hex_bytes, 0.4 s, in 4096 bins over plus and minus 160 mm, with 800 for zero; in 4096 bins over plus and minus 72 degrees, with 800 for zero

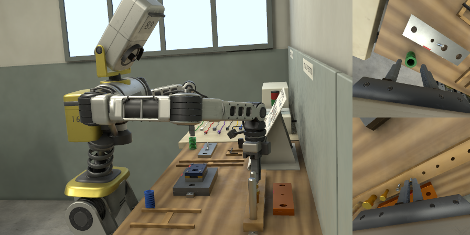R 226 428 1352, 0 100 0, 46 0 89, 9. L 46 404 2019, 0 100 0, 5 0 -100, 50. Base. Camera 485, -1 16 99, 100 7 0

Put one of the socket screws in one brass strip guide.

83581169B8008017C6FEF8008008008008008008BE800800800
